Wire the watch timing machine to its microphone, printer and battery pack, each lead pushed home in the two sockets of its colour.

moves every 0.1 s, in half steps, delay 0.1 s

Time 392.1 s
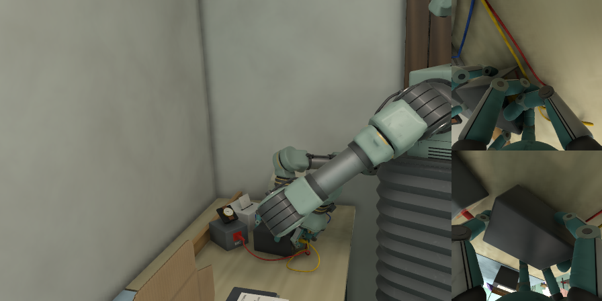C514 R531642540478596484587511452107t500434646i551529647m443524647e614590556 L550649532476591534587536466020t500476597i495512620m483497635e527587454

Lt500497502
R514496497 L490492500t500497504
R510496500 L495492497t500496505m505496499
R508496500 L500492492t500495505
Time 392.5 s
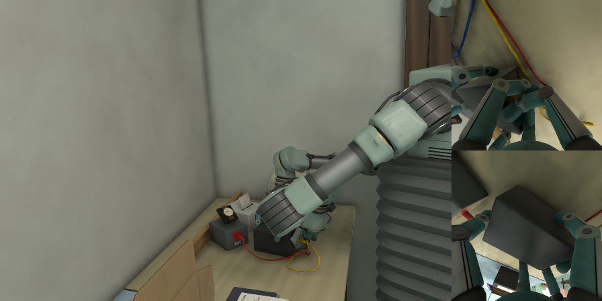C514 R531642540478596484587511452108t500434646i551529648m443523647e614590556 L550649532475591533587536466022t500474595i494512620m482497636e527587454

R505496503 L504492489t500497503i492498493
L503492487t500500501i492499493
R503496505 L502492489t500503501m506498498
Rt500535497i457473488m549478489 Lt500505504
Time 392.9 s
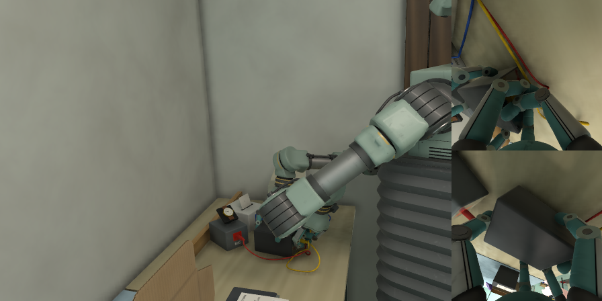C514 R531642540478596483587511453107t500437646i550531647m443526646e614590556 L552649531475590534586537466024t500471598i493511620m482494637e528588453

Lt500503501m505498499
Lt500500501m505498499
Lt500498500m505498498
Lt500498501m506497498
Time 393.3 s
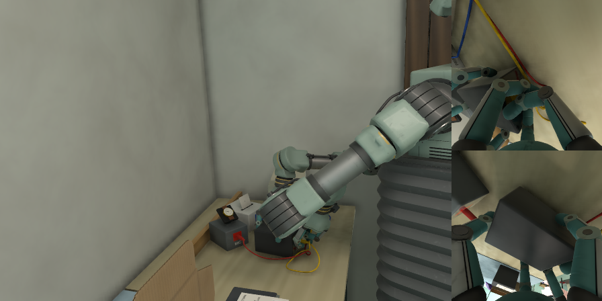C514 R531642539478596483588512453106t500439646i550532647m443527646e614590556 L552648531476591534587536466023t500474599i493511620m482493638e528588453

Lt500499502
Lt500501505i495498497m508500498
Lt500526528i521481514m510503493
L496494493t500547532i532473514m503498492
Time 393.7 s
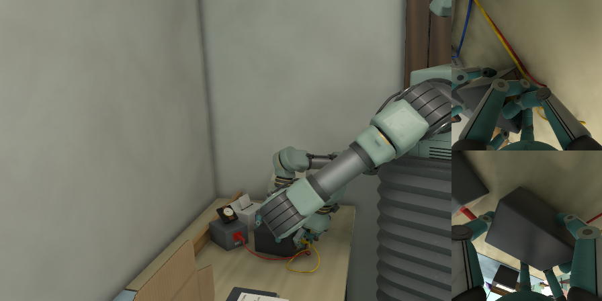C514 R530642539478596483588512453106t500438646i550532647m443527646e614590556 L552648530476591534587536466023t500473601i494511621m483492639e528588453

L497492486t500550528i536469510m500496491
L501492477500502498500t500543518i529472502m498494491
Rt500532497i456473488m550475488 L501488477499502496500t500528505i520479499m499495493
L506488482496502493500t500517502m498498499
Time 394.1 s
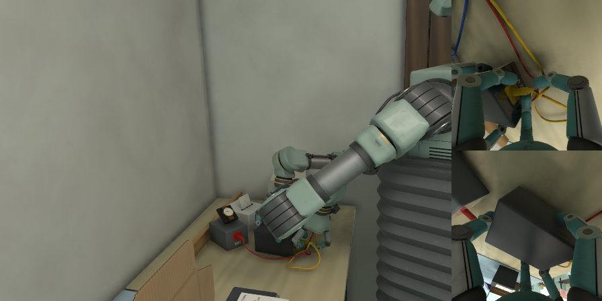C514 R530642540479596483588512454106t500438646i551531647m444528646e614589556 L552648528476591534586536465034t500524633i528487632m483489629e527587451

L510488488494500491500i504487500m498500503
Rt500533497i455475488m549474488 L512486491494500491500t500503501i499492501m498501505
L511488494496500493500t500498501i495496502
Lt500494500i493500502
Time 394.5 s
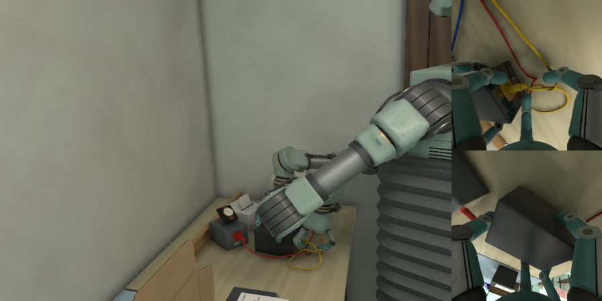C514 R530642539479596483588511455106t500438646i551531647m444528646e613589556 L553647526480593532588531463050t500536634i534477632m481488631e526585450

Ri455475488m548474489 Lt500492499i490502501
L504496499500500498500t500492499i489504500
Lt500492499i492510499
Lt500494499i495510499
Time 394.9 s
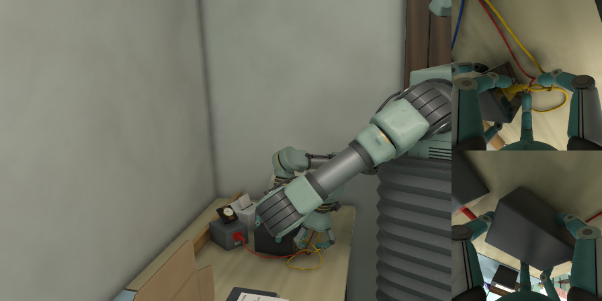C514 R530642539479596483588512454106t500438646i550532647m443527646e613589556 L554647525483593531588529463038t500527633i523479634m480489633e526585449

Lt500495499
hold
Lt500498500i499502500
hold
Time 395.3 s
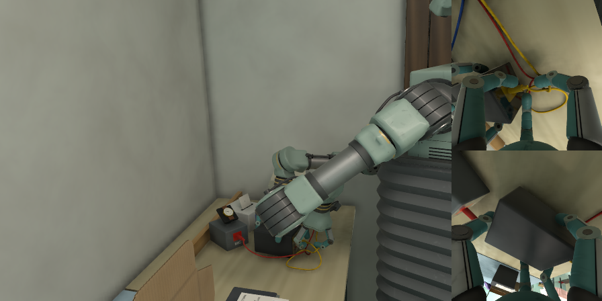C514 R530642539478596483588512454106t500438646i550532647m443527646e614589556 L554647525483594531588528463029t500522632i520488633m480489633e526585449

Lt500501500
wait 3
L504486499500508500500
L505474497498514502500
L505474497
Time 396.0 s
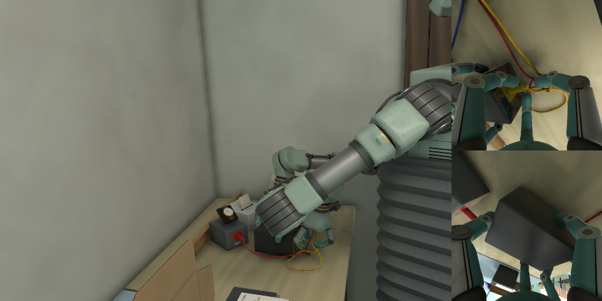C514 R530642539478596483588512454106t500438646i550532647m442527646e614590556 L554646525483594531588528462029t500522633i520489633m480489633e526584449

L506482499500508502500
Ri455475488m549476490 L504492501500504500500
hold
hold
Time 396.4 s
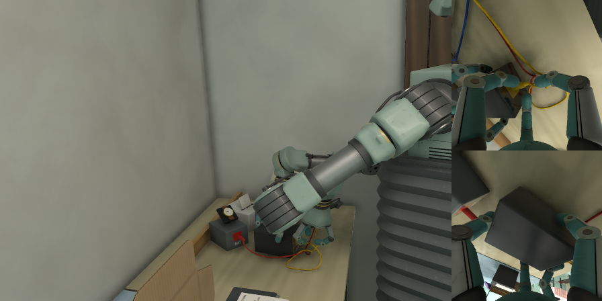C514 R530642539478596483588512454106t500439646i550532647m442527646e614590556 L554644525484593532585529457029t500522633i520489633m480489633e525583449

hold
Lt500495505
Lt500493503
Lt500487495
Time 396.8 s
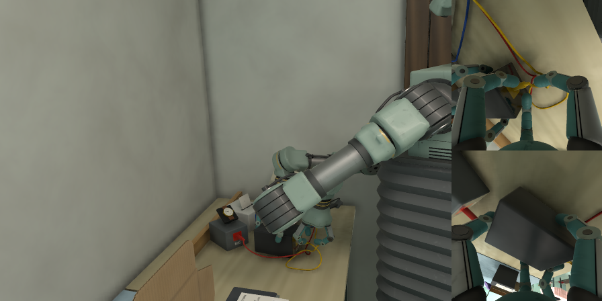C514 R530642539478596483588512454106t500439646i549532647m442527646e614590556 L554643525485594532585529456028t500520635i520489633m480489633e524582449

Lt500487494
Lt500487494
Lt500488493
Lt500488492
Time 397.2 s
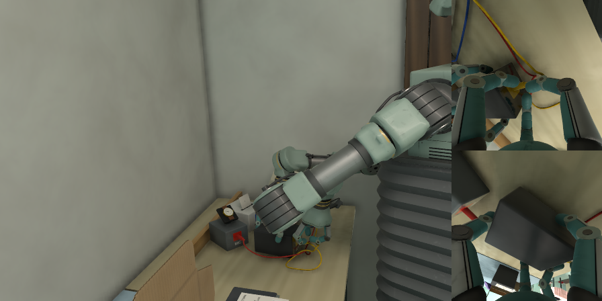C514 R530642539478596483588512454106t500439646i549532647m442527646e614590556 L554643525485594532585529457018t500507630i520489633m480489633e524582449

Lt500488492
Lt500489491
Lt500490491
Lt500490490
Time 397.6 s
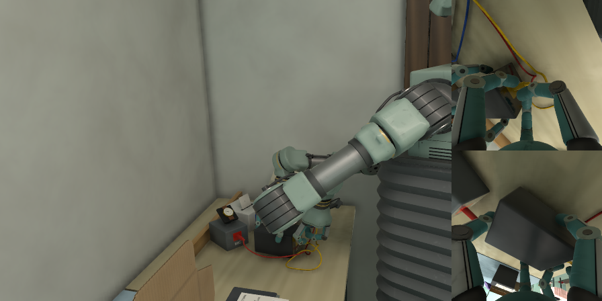C514 R530642539478596483588512454106t500439646i549532647m442527646e614590556 L554643525485594532585529456021t500490619i520489633m480489633e524582449

Lt500491490
Lt500492490
Lt500492491
Rt500532497m550477490 L502504500t500493491
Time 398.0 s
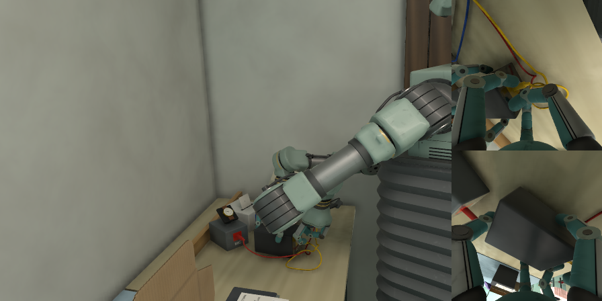C514 R530642539478596483588512454106t500439646i549533647m442527646e614590556 L554643525485594532585529456028t500479607i520489633m480489633e524582449

L502516500
L502524500t500497497
L502526502
L502518502t500499501
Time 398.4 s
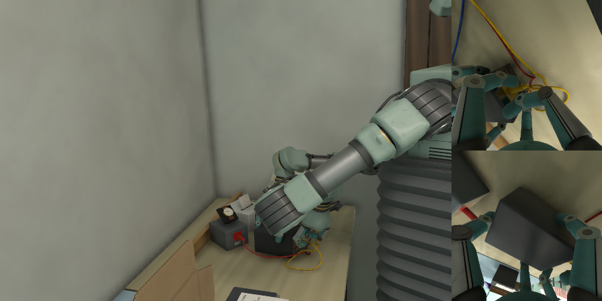C514 R530642539478596483588512454106t500439646i549533647m442527646e614590556 L554646525485594532585529456032t500473600i520489633m480489633e525583449

hold
Lt500499502
Lt500499502
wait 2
Li496503501m504502501
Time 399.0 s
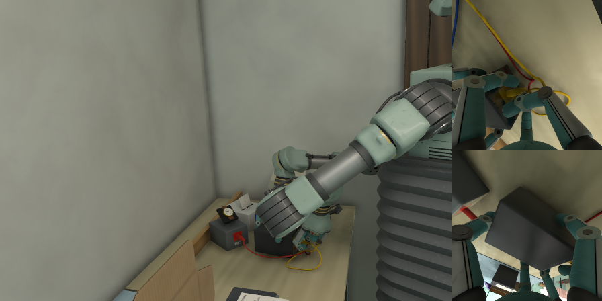C514 R530642539478596483588512454106t500439646i549533647m442527646e614590556 L554648525485594532585529456033t500472602i520489633m480489633e526585448

Li494503500m505503500
Li494503499m506503499
Li493504498m506504498
Li493504497m506504498
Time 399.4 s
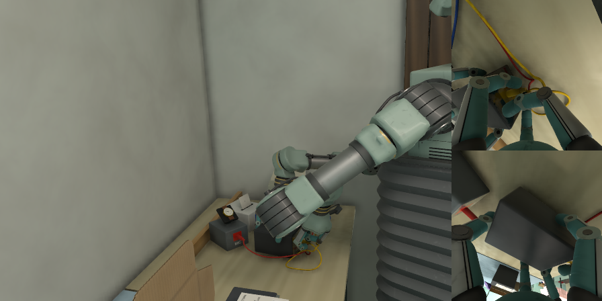C514 R530642539478596483588512454106t500439646i549533647m442527646e614590556 L554648525485594532585529456025t500471602i514492633m485491633e526585448

Li494504497m506504498
Lt500501498i493504497m506503498
Li493503496m507503497
Rt499531497i455475488m551478489 Li493503496m507502497
L504498499t500500499i493502496
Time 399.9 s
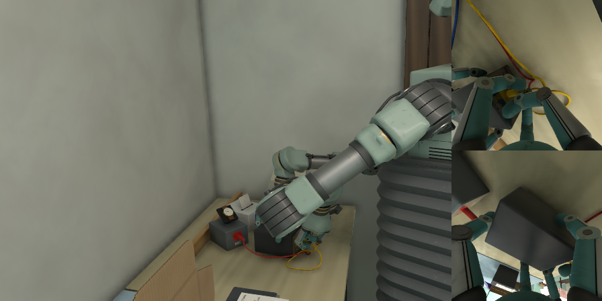C514 R530642539478596483588512454106t500439646i549533647m442527646e614590556 L554648525485594532585529456016t500472600i509496631m491496631e526585448

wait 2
Lt500500501
L502498502
R506498509 L497498505501498504500
R505498505 L491498508504498507500
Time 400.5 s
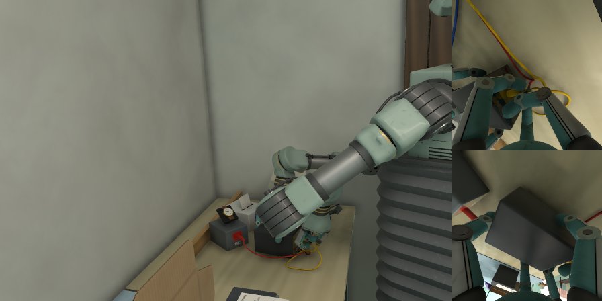C514 R530642539478596483588512454106t500439646i549533647m442528646e614590556 L554648525485594532585529456016t500472601i509496631m491496631e526585448

R507498505 L484498512506496511500
R511498504 L479498515507498513500
R513496501 L475498518506498511500t500501498
R516496501 L475498518i494498498
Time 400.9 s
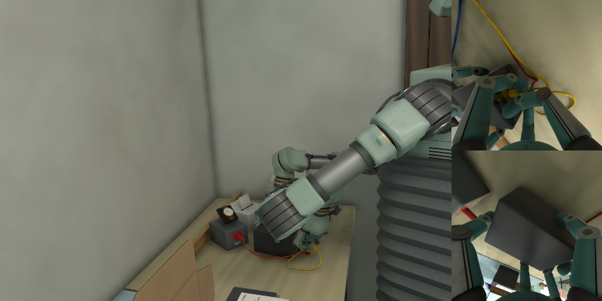C514 R530642539479596484588512454107t500438646i550532647m442526646e613589555 L552649526480592534584534458015t500472601i509500630m491500630e526586448

R518496496i456477489m552480489 L475496516503498505500t500500499i494496499m505495500
Rt500536497i458474488m550480489 L475496516i496495500m503494501
Lt500499501i496493501m503493502e491488506
R517498494 Lt500499501i494495499m505495500
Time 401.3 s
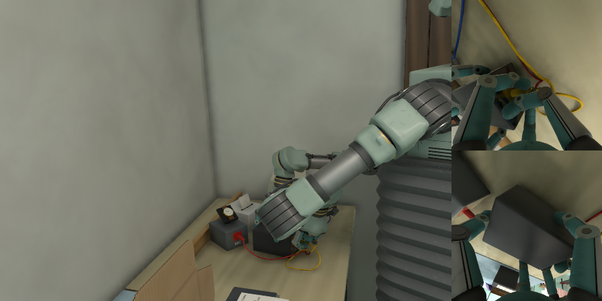C514 R530641540478596484588512453107t500434646i551528648m443524647e614589556 L550649528479591535584535459015t500472599i509503628m491503628e527586448

hold
L483494508
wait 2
R519502494 L481492508
R521504493 L477492509
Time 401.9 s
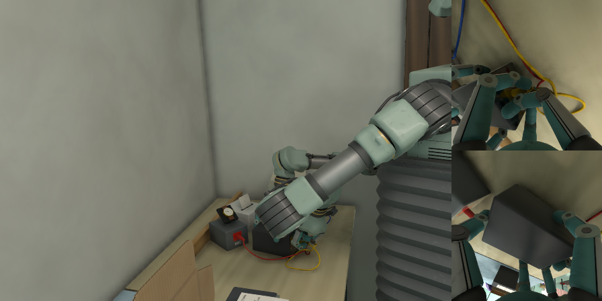C514 R530641539478596484587512453107t500433645i551526648m444523647e614590556 L550649528479591535584536459017t500471600i510505627m492505627e526585449

R521506493 L474492512
R523506493 L472490512t500502499i496496500m503495501
L472490514t500503500
hold
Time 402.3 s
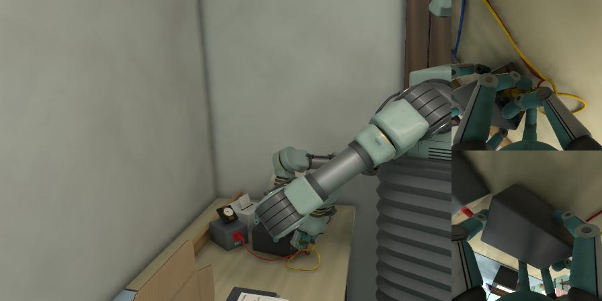C514 R530642539478596484587512453108t500431645i551525647m444521647e614590556 L549649528479591535584535459017t500472600i510506627m491506627e526585449

Lt500501497i496493501
hold
Lt500499495i497495501m503494502
Lt500498496
